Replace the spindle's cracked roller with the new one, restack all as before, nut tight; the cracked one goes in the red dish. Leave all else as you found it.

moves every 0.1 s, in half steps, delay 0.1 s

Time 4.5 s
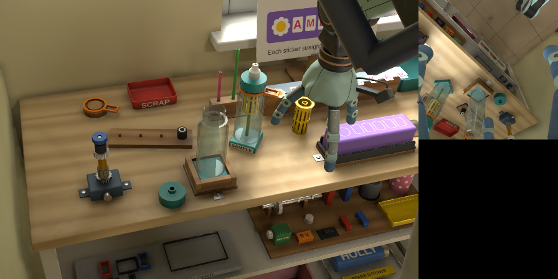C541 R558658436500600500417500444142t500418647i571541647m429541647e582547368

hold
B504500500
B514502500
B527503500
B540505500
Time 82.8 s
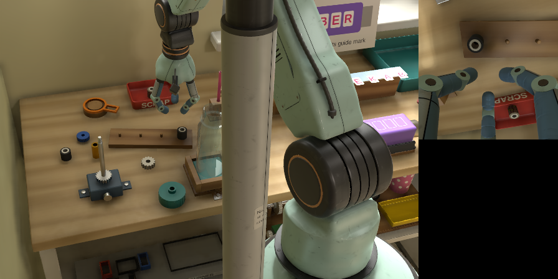C541 R492703509500600502414499551033t500476647i521512647m479512647e520576455

R516512467497526500500
R508516483498518499500
hold
R500502500
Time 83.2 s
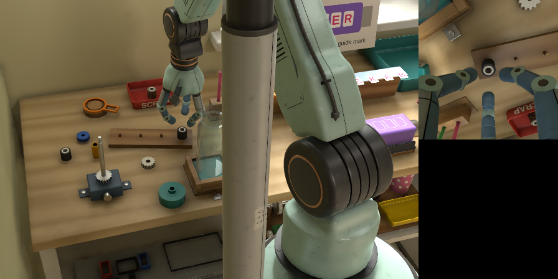C541 R496704501500600501425499566033t500476647i521512647m479512647e521573453

hold
hold
R499512502
R499524502497500500500
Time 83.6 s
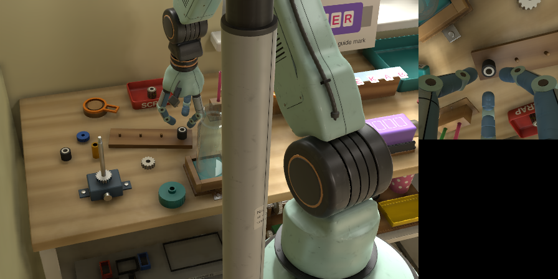C541 R496704501500600501425500567033t500476647i521512647m479512647e521573453

R500534503
R500538503
R500534500
R498524499
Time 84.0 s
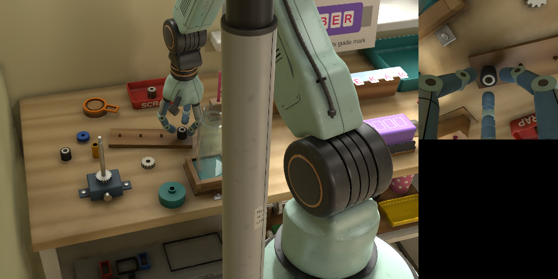C541 R496713501500600499425501567033t500476647i521512647m479512647e519579457

hold
R500502500
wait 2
Rt500505500i496497500m504497500
hold
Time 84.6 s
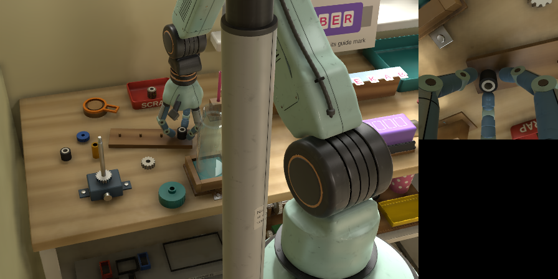C541 R496714501500600499425500567033t500476647i521512647m479512647e519580458

Rt500505500i496497500m504497500
Rt500505500i495497500m505497500
Rt500505500i495498500m505498500
Rt500505500i495498500m505498500
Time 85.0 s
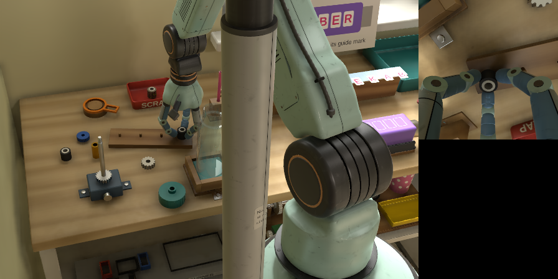C541 R496714501500600499425500567021t500482647i516509647m483509647e519580458

Rt500502499i496498498m504498498
R500502500t500505497i492495495m508495495
Rt500508495i488493492m512493492
Ri489493494m511493494
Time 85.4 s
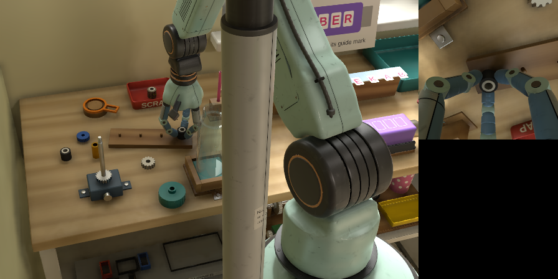C541 R496714501500600499425500567019t500483647i515508646m485508646e519580458

R500492500m511494495
R500480500i490494495m510494495
R493466492
R480452480
